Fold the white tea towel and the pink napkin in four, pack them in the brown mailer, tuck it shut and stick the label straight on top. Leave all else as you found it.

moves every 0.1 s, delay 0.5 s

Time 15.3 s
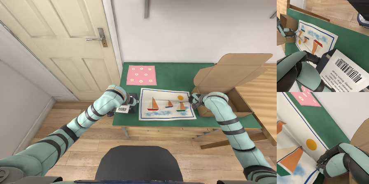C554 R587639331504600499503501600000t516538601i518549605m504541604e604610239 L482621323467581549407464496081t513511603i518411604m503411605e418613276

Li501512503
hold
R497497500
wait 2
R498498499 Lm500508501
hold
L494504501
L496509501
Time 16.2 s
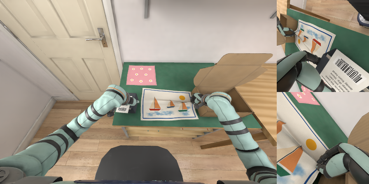C554 R589639331505600499504501600000t516538601i518549605m504541604e605609239 L482621323467581549407464496081t513511603i518412604m503411605e418613276

L497512501501499503500m500507501
L497513502i500511502
L500509502m500507501
L503503501i499510502
L506499500500499502500
L509498499i498504500m499503500
L509488495i498500499m500498500
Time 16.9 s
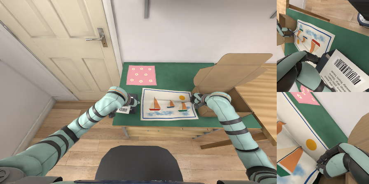C554 R588639331505600499504501600000t516538601i518549605m504541604e605609239 L483624322466580549407464496081t513511603i518412604m504411605e418614275

L509472488i499495498m500494499
L509471490501496498500i500490497m500494499e520499506
L509483498500489495500i501490497m500496499
L508493504499484494500i501491498e512499504
L508497507500483493500m500499500e505494509
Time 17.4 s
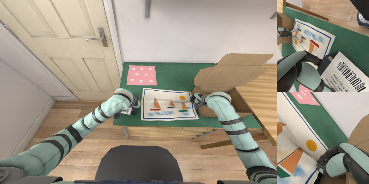C554 R589638331505600499504501600000t516538601i518549605m504541604e606609239 L488626322464580549408461495079t513511603i518421607m504417606e424614276

L509498509500484492500e502492511
L510499510500484492500e502491513
L510500510500484493500e502490513
L510500510500484493500e503490512
L510499510500484492500e506493509
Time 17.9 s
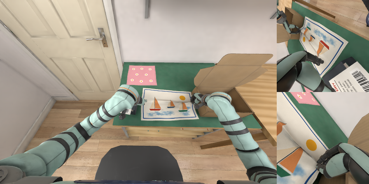C554 R589639331505600499504501600000t516538601i518549605m504541604e606609239 L492617320462582543408467482081t513511603i518415606m504411605e432614279

L510499511500484492500e508495507
L510500510500484492500e507493508
L509501509500483492500e504490509
L508502509500483492500e503491509
L507503508500484492500e503492509
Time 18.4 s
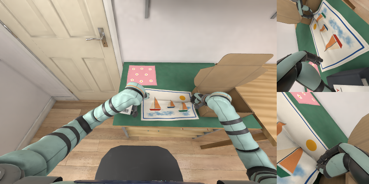C554 R589638331505600499504501600000t516538601i518549605m504541604e606609238 L499618325462587530414479453081t513511603i518411604m504410605e434609285

L505505506500484493500e502493507
L504506505500484493500e501494506
L503507503500484492500e500495504
L501508502500484492500e501500500
L499510501499484492500e503505495
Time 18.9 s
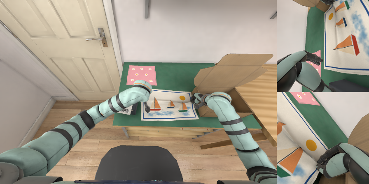C554 R589639331505600499504501600000t516538601i518549605m504541604e606609238 L504619331467593518432490428081t513511603i518411604m504410605e437605290

L499511500499484493500
L499511500500484493500
L498512500500483493500
L498513499500483492500
L498513499500484493500
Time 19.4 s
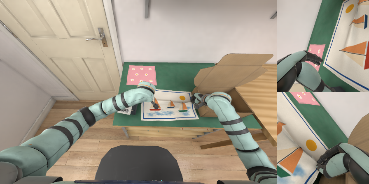C554 R589638331505600499504501600000t516538601i518549605m504541604e606609238 L507624334476597508456497410081t513511603i518411604m504410605e438603292

L498509499500489495500
L498503499500495498500
hold
hold
L502509498501501499500t500497501i500503501m500503500
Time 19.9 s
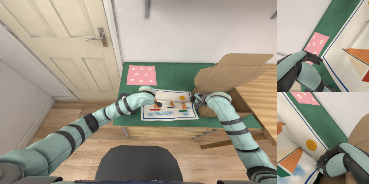C554 R589638331505600499504501600000t516538601i518549605m504541604e606609238 L507631334489599501487500401081t513511603i518411604m504410605e441608285

L504520497501501498500t500495501i500506502m500502500e494499502
L502521498t500485503i499513503m500505501e494499502
L500515499t500497501i500502501m500501500e497499501
L499507499t500502500i500497499m500501500
L499501499t500506499
